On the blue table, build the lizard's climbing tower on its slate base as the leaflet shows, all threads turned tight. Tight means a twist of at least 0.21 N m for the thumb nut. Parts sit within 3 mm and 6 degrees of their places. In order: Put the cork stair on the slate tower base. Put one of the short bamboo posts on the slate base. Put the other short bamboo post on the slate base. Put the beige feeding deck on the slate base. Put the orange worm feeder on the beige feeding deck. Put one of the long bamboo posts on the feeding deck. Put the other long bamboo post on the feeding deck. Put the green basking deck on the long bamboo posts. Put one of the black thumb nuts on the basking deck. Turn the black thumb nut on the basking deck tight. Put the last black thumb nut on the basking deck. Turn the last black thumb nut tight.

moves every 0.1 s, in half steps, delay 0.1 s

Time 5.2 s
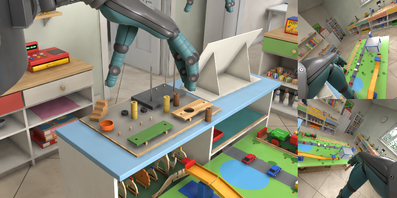C526 R500550366499600500600501508096t515488623i521606624m504606625r487607622e397505319 L541543477500600500400500494096t515512623i521394624m504394625r487393622e475533548

hold
Lr500502501
Li501500500m501500500r500525500
Li502500500m502500500r501555484
Li502500500r502560458
Lr502539446
Lr501512463
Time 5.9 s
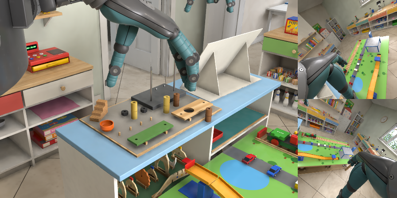C526 R500550366499600500600501507096t515488623i521606624m504606625r487607622e397505318 L541543477500600500400500494096t515512623i523394624m506394625r489455594e475533548

Li501500500r501502484
Lr501500495
L496506508500504500500t500494501i500509501m500507500
L484530538500518500500t500488501i500515501m500512500
L472556568500530500500t500487501i500514501m500512500
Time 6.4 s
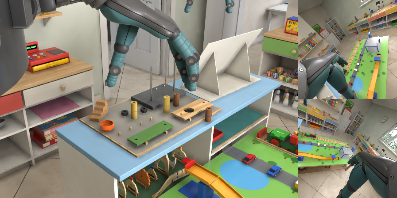C526 R500550366499600500600501507096t515488623i521606624m504606625r487607622e397505318 L541544477500600500400500495096t515511623i524397625m506395625r490460567e475533549

L467568584500538500500t500487500i500511500m500512500
L465568584500540500500t500493500i500504500m500511500
L465568584500540502500t500494500i500504500m500505500
L465568584500538502500t500498500i500499500m501500500
L465568584500538500500t500491500i500504500m500502500r500500499e406526571
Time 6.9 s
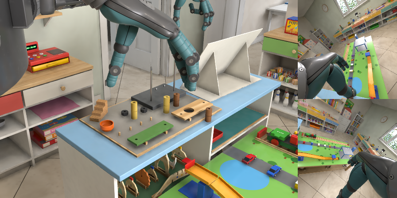C526 R500550366499600500600501507096t515488623i521606624m504606625r487607622e397506318 L532562500500600501405500531066t515494624i524413626m506413625r490460566e459547572

L465568584498538500500t500499500i500500499m500501500r499500500
L460568580500538502500t500491500i500504500m500506500r500500499
L456568576500540502500t500502500i501500500m500501500r500500501
L452568570500540500500i500500501
L450568568500538500500i500499500
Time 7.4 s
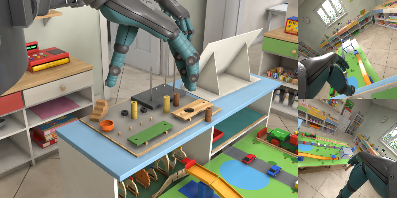C526 R500550366499600500600501507096t515488623i521606624m504606625r487607622e397505318 L521580520500600500421500562057t515488624i524416625m506416625r490460566e434552587

L446568562500538500500
L442568556500540502500
L436568552500540502500
L434568548500540500500
L430568544500540500500
